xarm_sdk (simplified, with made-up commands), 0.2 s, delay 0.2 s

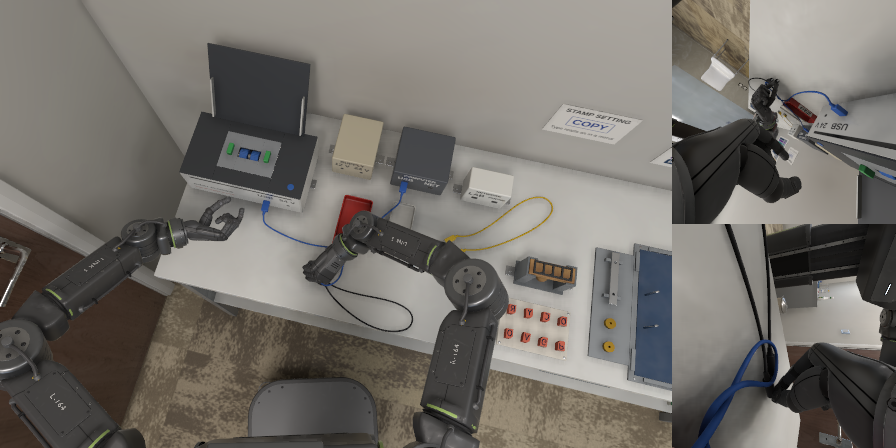R 471 -27 20, 21 64 -74, -93 36 4, 0, tips 12 34 105, 14 42 105, 5 37 59, -8 34 52, -17 33 47. L 586 130 167, 78 -63 2, 56 71 41, 14, tips 13 -21 104, 13 -58 106, 5 -36 62, -8 -34 55, -18 -33 50. Base. Camera 218 -74 1159, 31 -2 -95, -4 -100 1
right.set_servo_cartesian([470.8, -27.3, 20.1, 176.6, 42.0, -113.5])
right.set_gripper_position(0)
right.move_thumb(12.1, 34.0, 104.6)
right.move_index(14.3, 42.2, 105.2)
right.move_middle(5.5, 36.6, 58.8)
right.move_ring(-8.2, 33.6, 52.3)
right.move_little(-17.5, 32.9, 47.5)
left.set_servo_cartesian([585.6, 130.4, 167.0, 87.6, 65.6, 49.1])
left.set_gripper_position(149)
left.move_thumb(12.6, -20.6, 104.1)
left.move_index(13.0, -58.2, 105.6)
left.move_middle(5.4, -36.3, 62.4)
left.move_ring(-8.3, -34.3, 55.1)
left.move_little(-17.7, -33.2, 49.7)
base.move(0.0, 0.0, 0.0)

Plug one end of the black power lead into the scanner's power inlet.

right.set_servo_cartesian([486.6, -2.8, 19.1, 176.7, 41.9, -113.5])
right.move_thumb(14.0, 48.7, 98.7)
right.move_index(17.1, 28.4, 99.3)
right.move_middle(5.5, 36.6, 55.0)
right.move_ring(-8.1, 33.5, 49.2)
right.move_little(-17.7, 33.9, 44.3)
left.set_servo_cartesian([586.2, 130.5, 166.5, 87.7, 65.7, 49.1])
left.move_thumb(12.7, -20.4, 104.2)
left.move_index(12.9, -58.4, 105.5)
left.move_middle(5.4, -36.3, 62.5)
left.move_ring(-8.3, -34.3, 54.4)
left.move_little(-18.0, -33.2, 49.0)
base.move(0.1, -0.1, 0.0)
